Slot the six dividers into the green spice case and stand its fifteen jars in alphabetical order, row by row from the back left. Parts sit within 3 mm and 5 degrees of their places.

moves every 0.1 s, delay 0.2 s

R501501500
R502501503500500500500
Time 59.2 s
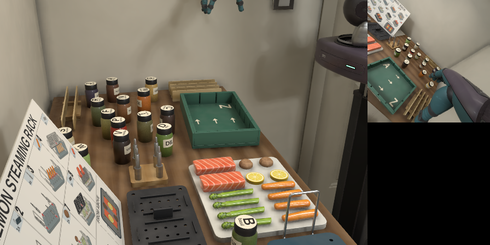C525 R533554577499600500407499464096t515488623i521606624m504606625r487607622l472604602e633461557

Ri501500500r500489501l500498501
R502501503i502500500m501500500r500458494l502476507
Ri502500500m502500500r502437467l506446496
Rm502500500r503450448l507439468
Rl505462455
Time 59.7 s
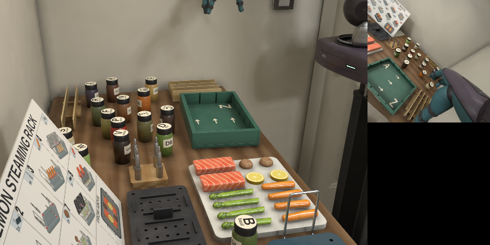C525 R533554577499600500407499464096t515488623i523605624m505606625r488562613l474576609e633461557

Rl501489465
Rl500500486
Rr500501495l501500495
Rl501501497 B504501497
Rl500501497 B514505489
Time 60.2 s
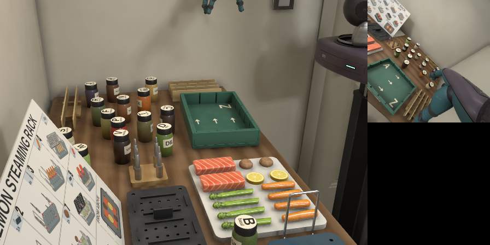C525 R533554577499600500407499464096t515488623i523606624m506606625r490540569l479538562e633461557

Rl500501499 B528509479
B541513470
B551516463
B558518459
B560518457
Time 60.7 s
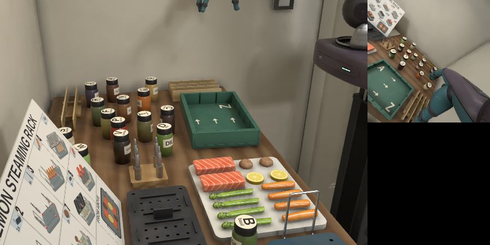C525 R523554576499600500404499472096t515488623i523606624m506606625r490540566l479539560e616461550

B555516458
B548514464
B538512471
B526508480
B512504491
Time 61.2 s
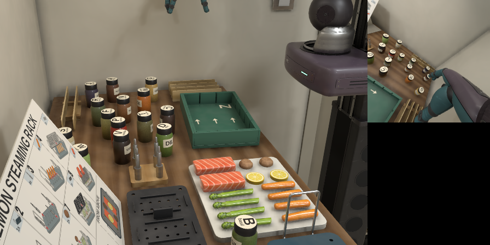C525 R501555577500600500401500486096t515488623i523606624m506606625r490540566l479539560e591461538

hold
hold
hold
hold
hold
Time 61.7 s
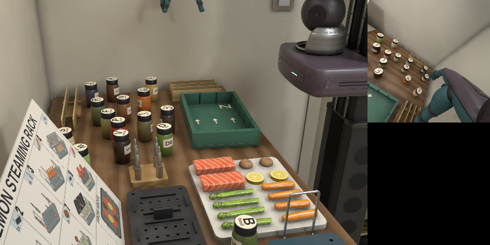C525 R500554579499600500401499487096t515488623i523606624m506606625r490540566l479539560e588461537

hold
hold
R491507498t500503501i500496501m500496500
R479514496t500512501i500485501m500488500
R465524493m500488500
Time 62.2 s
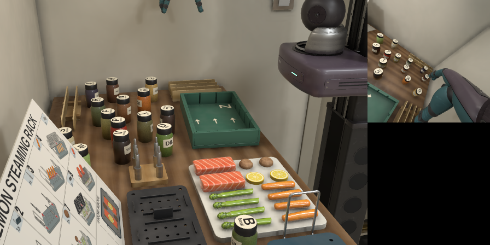C525 R499555578499600500401499488096t515488623i523604625m506605625r490540566l479539560e587462538

R456530492500499501500t500512500i501489500m500488500
R450535491t500511500i501489500m500488500
R447537490t500513500i500488500m500488500
R446537490500499502500t500513500i500489500m500488500
R445537489t500511500i500488500m500488500
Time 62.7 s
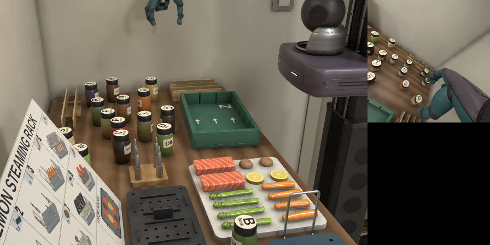C525 R482566576499600500401499486061t515508624i524582626m506585625r490540566l479539560e572465546

R446537489500499502500t500510500i500488500m500488500
R446538489500499502500t500509500i500494500m500489500
R446538489500499502500t500509500i500495500m500495500
R446538489500499502500t500503500m500496500
R446537489500499502500t500503500
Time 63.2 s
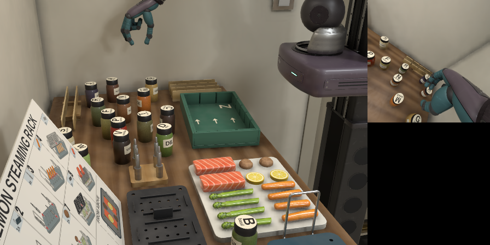C525 R460582571498600499401497485029t515524624i524569626m506568625r490540566l479539560e552476553

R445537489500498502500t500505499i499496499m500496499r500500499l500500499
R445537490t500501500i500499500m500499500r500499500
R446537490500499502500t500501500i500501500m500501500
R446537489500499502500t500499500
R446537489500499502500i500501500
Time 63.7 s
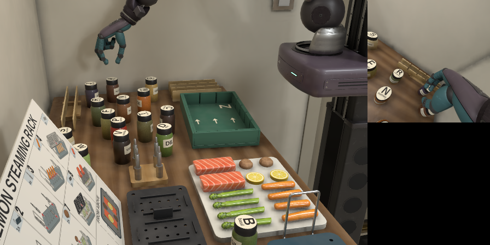C525 R438597567496600499402496483023t515528624i524565625m506566625r490540566l479539559e533492555

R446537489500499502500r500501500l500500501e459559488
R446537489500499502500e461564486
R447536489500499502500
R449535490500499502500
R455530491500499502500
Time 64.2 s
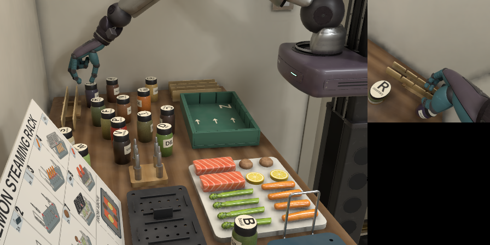C525 R416612563495600499402494482024t515527624i524566625m506567625r490540566l479539560e517515551

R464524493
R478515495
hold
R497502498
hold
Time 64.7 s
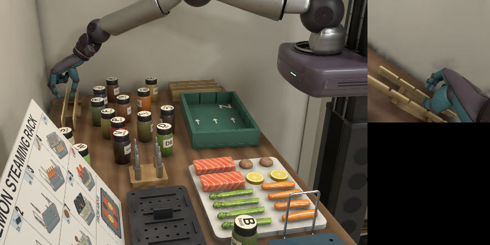C525 R402621561493600499402493481024t515527624i524566625m506567625r490540566l479539560e511537548

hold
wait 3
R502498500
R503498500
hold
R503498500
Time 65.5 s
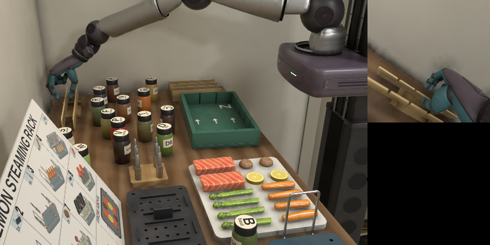C525 R402621561493600499402493481024t515527624i524566625m506567625r490540566l479539560e511537548

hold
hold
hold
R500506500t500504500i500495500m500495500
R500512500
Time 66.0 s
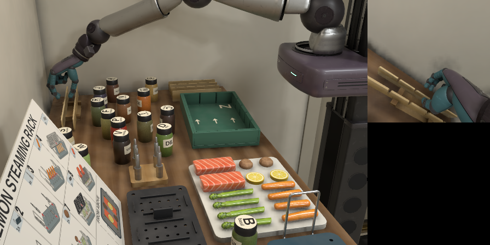C525 R402621561493600499402493481024t515527624i524566625m506567625r490540566l479539560e511536548

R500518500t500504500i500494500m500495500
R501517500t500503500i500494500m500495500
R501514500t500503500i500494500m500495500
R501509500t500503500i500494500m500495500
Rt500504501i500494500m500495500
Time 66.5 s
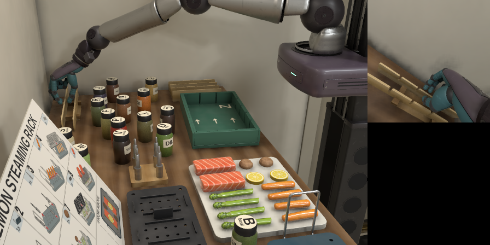C525 R402627561493600499402493481010t515533624i524557626m506559625r490540566l479539560e510542549

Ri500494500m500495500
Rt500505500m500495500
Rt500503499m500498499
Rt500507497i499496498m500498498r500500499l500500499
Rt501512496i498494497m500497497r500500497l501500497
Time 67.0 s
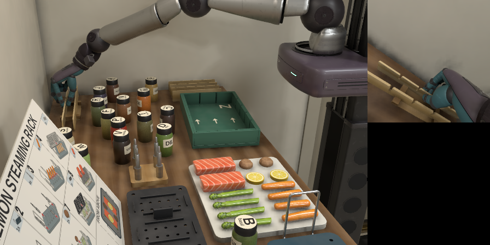C525 R402628561493600499402493481001t515536625i524552626m506553626r490540566l479539560e510543549

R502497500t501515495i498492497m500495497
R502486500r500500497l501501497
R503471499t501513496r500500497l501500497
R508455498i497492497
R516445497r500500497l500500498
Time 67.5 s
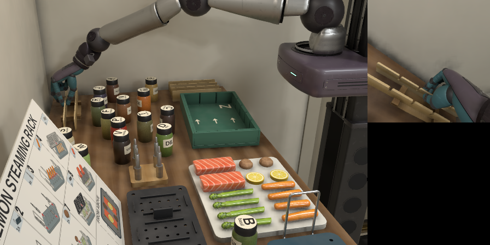C525 R402625561493600499402493481000t515537624i525551626m507553625r490540562l479540556e511540549

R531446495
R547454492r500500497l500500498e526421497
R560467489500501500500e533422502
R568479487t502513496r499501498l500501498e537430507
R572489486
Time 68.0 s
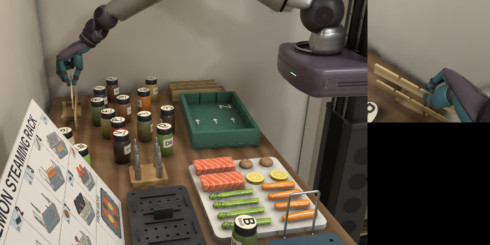C525 R414606559492600499402492481000t515537624i524551626m507553625r491540558l479539553e518512548

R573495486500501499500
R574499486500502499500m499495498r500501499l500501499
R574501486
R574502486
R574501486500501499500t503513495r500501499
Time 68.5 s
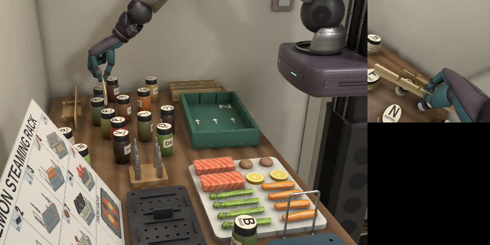C525 R442604553492600499402492484000t515538625i524551626m506553625r490542557l478541551e535492559

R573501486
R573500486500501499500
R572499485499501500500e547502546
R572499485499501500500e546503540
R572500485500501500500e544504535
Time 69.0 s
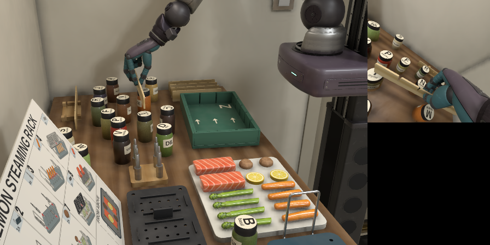C525 R470604548493600499401493486000t515538624i524551626m506553625r490542556l478541551e554489580

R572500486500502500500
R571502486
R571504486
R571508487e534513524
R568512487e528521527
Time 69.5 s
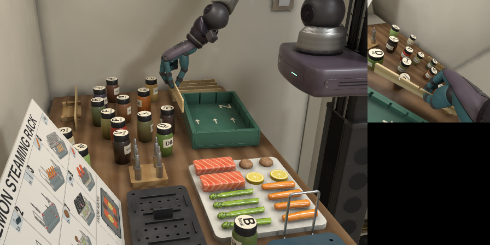C525 R498605543492600499401492488000t515538624i524551626m506553625r490542556l478541551e571491592

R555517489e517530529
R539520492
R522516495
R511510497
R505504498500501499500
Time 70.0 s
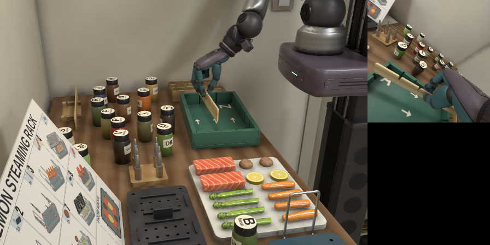C525 R519611539492600499401492488000t515538624i524551626m506553625r490542556l478541551e578501603

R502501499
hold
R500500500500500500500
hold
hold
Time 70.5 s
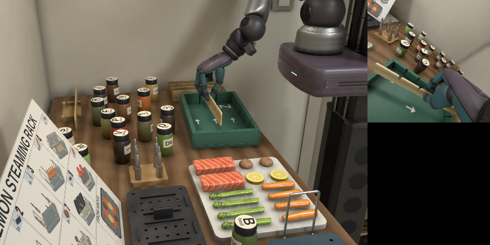C525 R519612539493600499401493488000t515538624i524551626m506553625r490542556l478541551e577502603

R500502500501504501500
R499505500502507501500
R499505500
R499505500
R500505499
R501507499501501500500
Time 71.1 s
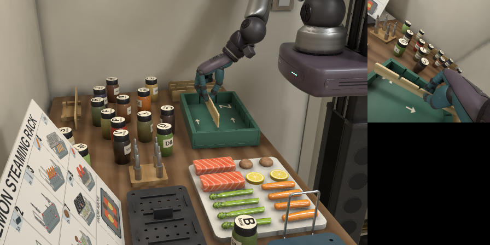C525 R519614539492600501401492494000t515538624i524551626m506553625r490542556l478541551e573506604

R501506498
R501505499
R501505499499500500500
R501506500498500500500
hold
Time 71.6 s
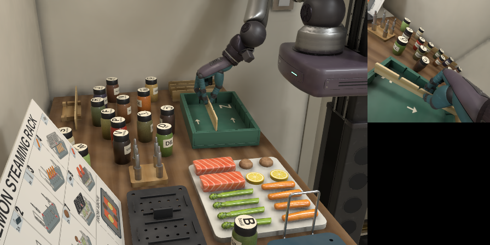C525 R519616538492600502400492495000t515538624i524551626m506553625r490542556l478541551e570509605

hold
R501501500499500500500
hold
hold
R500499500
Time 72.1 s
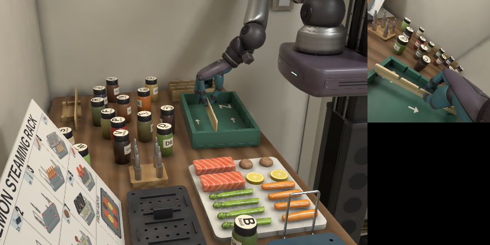C525 R519618538492600500400492495000t515538624i524551626m506553625r490542556l478541551e571511607

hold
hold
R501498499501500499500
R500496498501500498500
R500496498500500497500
